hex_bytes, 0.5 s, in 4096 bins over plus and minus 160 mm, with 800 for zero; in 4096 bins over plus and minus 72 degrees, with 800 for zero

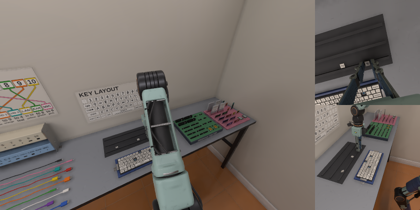R -54 683 619, 1 100 -1, 91 0 42, 25. Camera 716, 0 56 83, 100 0 0

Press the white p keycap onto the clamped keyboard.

7FC7FD80E800800800EB3
